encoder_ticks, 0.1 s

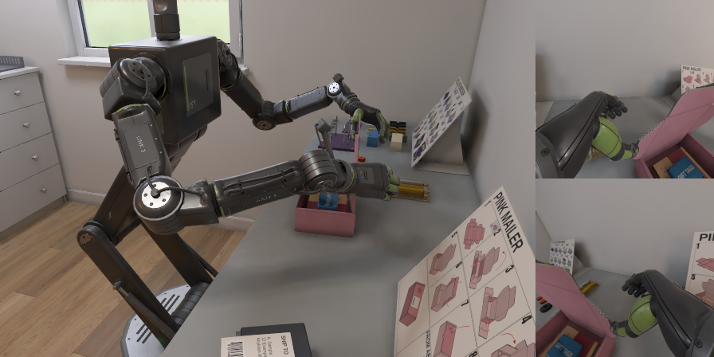R joints 45 40 -41 88 89 -43 19, 575 -107 185, -5 76 -65, 96 21 17, 63, tips 14 7 125, 21 85 125, 4 86 125, -12 86 122, -26 85 110. L joints 21 37 -3 98 77 -60 19, 542 227 185, 11 -76 -64, -99 0 -17, 63, tips 13 -7 124, 21 -85 126, 4 -85 125, -12 -86 122, -28 -89 109. Torso joints 421. Base. Camera 617 -973 590, -29 86 -42, 95 31 -1
2556,2508,1580,3054,3056,1556,2268,63,14,7,125,21,85,125,4,86,125,-12,86,122,-26,85,110,2284,2469,2019,3165,2919,1370,2266,63,13,-7,124,21,-85,126,4,-85,125,-12,-86,122,-28,-89,109,421,0,0,2048

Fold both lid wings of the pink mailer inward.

2555,2507,1579,3055,3054,1557,2270,62,15,8,124,21,86,125,4,86,125,-12,86,122,-27,88,109,2284,2468,2019,3166,2917,1371,2267,63,16,-8,125,21,-86,126,4,-85,125,-12,-86,122,-28,-89,109,421,0,0,2048
